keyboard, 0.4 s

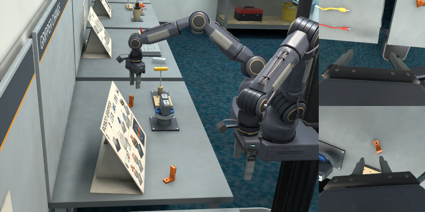R -85 788 1870, 0 100 0, -59 1 81, 44. L 297 714 1073, 0 100 0, -11 0 99, 110. Base. Camera 921, 2 43 90, 100 -5 0

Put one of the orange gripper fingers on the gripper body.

R> a17 f44 w18 q12
